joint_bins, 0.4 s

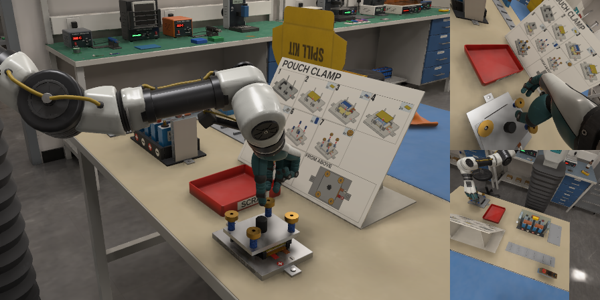R joints 39 38 53 59 -76 -56, 540 -498 92, 0 1 -100, 84 54 0, 42, tips 15 18 124, 24 75 125, 6 75 125, -10 40 66, -21 39 60. Torso joints 415. Base. Camera 48 -1098 514, 50 77 -40, 83 -55 -1

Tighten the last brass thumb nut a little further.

142 122 97 123 133 105 111 128 128 128 128 128 128 128 128 128 128 128 128 128 128 128 128 128 128 128
